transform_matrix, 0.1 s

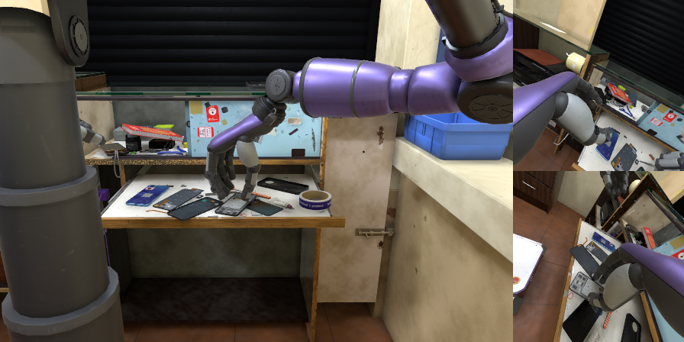R 558 -219 44, 3 -3 -100, 37 93 -2, 44, tips 26 47 217, 37 117 219, 7 117 219, -22 118 213, -48 120 191. L 538 168 220, 57 -64 -51, -77 -64 -5, 86, tips 26 -26 218, 37 -138 219, 7 -138 219, -22 -139 213, -48 -143 191. Camera -452 -272 434, 95 -1 -31, -1 -100 0
right matrix: -0.927 0.373 0.032 0.558 0.372 0.928 -0.031 -0.219 -0.041 -0.016 -0.999 0.044; gripper: 0.044; thumb: 0.026 0.047 0.217; index: 0.037 0.117 0.219; middle: 0.007 0.117 0.219; ring: -0.022 0.118 0.213; little: -0.048 0.120 0.191
left matrix: 0.293 -0.768 0.570 0.538 -0.421 -0.639 -0.644 0.168 0.858 -0.051 -0.511 0.220; gripper: 0.086; thumb: 0.026 -0.026 0.218; index: 0.037 -0.138 0.219; middle: 0.007 -0.138 0.219; ring: -0.022 -0.139 0.213; little: -0.048 -0.143 0.191

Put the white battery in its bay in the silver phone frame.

right matrix: -0.927 0.373 0.032 0.560 0.372 0.928 -0.031 -0.219 -0.041 -0.017 -0.999 0.043; gripper: 0.023; thumb: 0.026 0.059 0.217; index: 0.037 0.107 0.219; middle: 0.007 0.106 0.219; ring: -0.022 0.105 0.213; little: -0.049 0.107 0.191
left matrix: 0.293 -0.768 0.570 0.538 -0.422 -0.639 -0.643 0.168 0.858 -0.052 -0.511 0.220; thumb: 0.027 -0.026 0.218; little: -0.048 -0.142 0.191
